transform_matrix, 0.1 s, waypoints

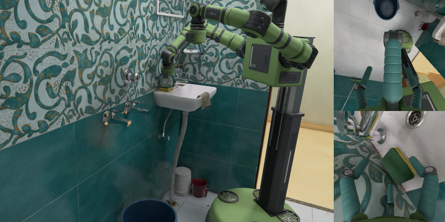R 438 -478 961, -24 -59 -77, -52 75 -41, 96. L 477 -9 1140, 0 0 -100, 0 -100 0, 102. Camera 1016 1140 1290, -32 -90 -30, -94 33 4
right matrix: -0.823 -0.516 -0.237 0.438 -0.302 0.750 -0.589 -0.478 0.481 -0.413 -0.773 0.961; gripper: 0.096
left matrix: 1.000 0.000 0.001 0.477 0.000 -1.000 -0.001 -0.009 0.001 0.001 -1.000 1.140; gripper: 0.102

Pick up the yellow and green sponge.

right matrix: -0.824 -0.516 -0.234 0.431 -0.303 0.750 -0.588 -0.486 0.479 -0.414 -0.774 0.937
left matrix: 1.000 0.000 0.000 0.477 0.000 -1.000 0.000 -0.009 0.000 0.000 -1.000 1.140
